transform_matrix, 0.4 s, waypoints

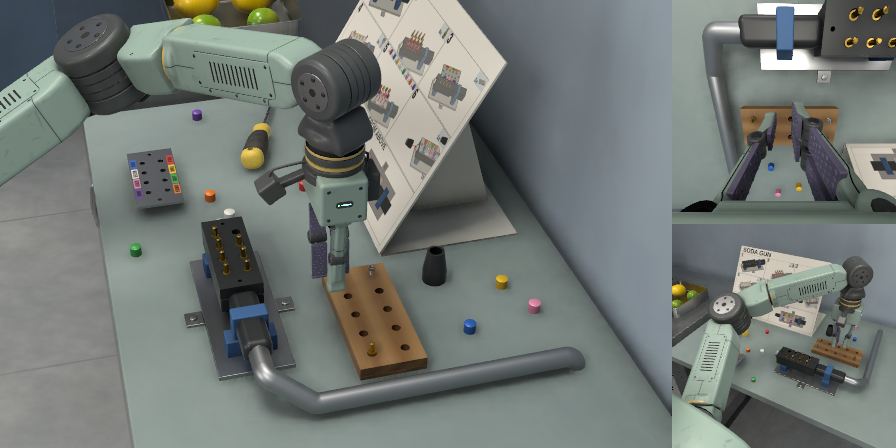R 756 -140 105, -1 1 -100, -2 100 1, 18. Camera 521 -1103 905, 19 78 -60, 97 -24 0
matrix: -1.000 -0.017 -0.011 0.756 -0.018 1.000 0.007 -0.140 0.011 0.007 -1.000 0.105; gripper: 0.018

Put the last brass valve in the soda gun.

matrix: -1.000 -0.017 0.001 0.793 -0.017 1.000 0.004 -0.194 -0.001 0.004 -1.000 0.069; gripper: 0.019
